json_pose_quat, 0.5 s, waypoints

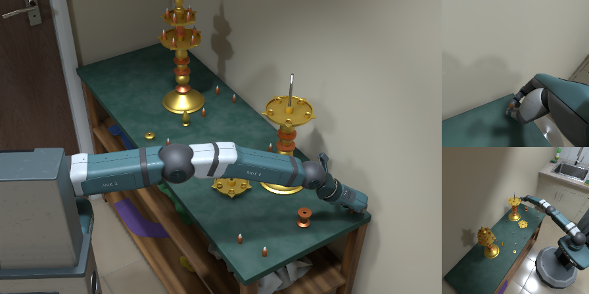R 180 -829 22, 40 -18 -90, -41 -91 0, 0, tips 15 36 124, 17 58 126, 6 44 71. Base. Camera -988 -404 1253, 76 -3 -65, -4 -100 0
{"arm": {"position": [0.180, -0.829, 0.022], "rotation": [0.047, 0.952, -0.207, 0.222], "gripper": 0.000, "thumb": [0.015, 0.036, 0.124], "index": [0.017, 0.058, 0.126], "middle": [0.006, 0.044, 0.071]}, "base": [0.000, 0.000, 0.000]}

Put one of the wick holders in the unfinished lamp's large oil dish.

{"arm": {"position": [0.181, -0.826, 0.044], "thumb": [0.017, 0.052, 0.119], "index": [0.019, 0.043, 0.120], "middle": [0.006, 0.044, 0.066]}}
